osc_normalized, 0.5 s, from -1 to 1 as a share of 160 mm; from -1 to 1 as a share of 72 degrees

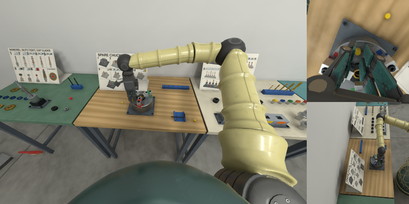R 654 -17 970, 0 0 -100, 99 -15 0, 18. Base. Head -15 45. Camera 129 -22 1427, 68 -18 -71, -26 -97 0

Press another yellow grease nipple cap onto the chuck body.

[0.221, 0.271, 0.126, -0.001, 0.001, -0.205, 0.50, 0.000, 0.000, 0.000, 0.000, 0.000]
